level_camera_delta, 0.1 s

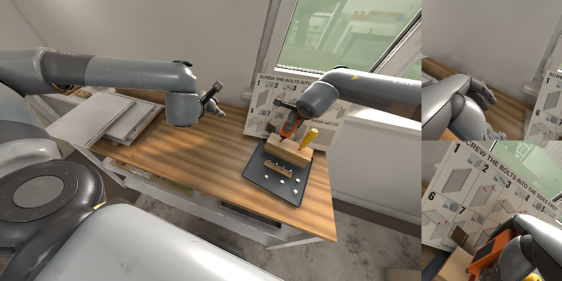R 320 436 425, 0 100 0, 54 -1 84, 36, tips 16 21 123, 26 73 125, 6 74 124, -14 66 121. L 26 346 424, 64 71 30, 42 0 -91, 49, tips 17 -14 124, 27 -79 125, 6 -80 125, -16 -81 121. Base. Head 23 51. Camera 1373, 0 78 63, 100 0 0

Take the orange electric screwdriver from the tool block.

R500473499500500500485t505534488i498477493m500489497r500500500 L499500499500500500501t500500500i500500500m500500500r500500500 B500500500
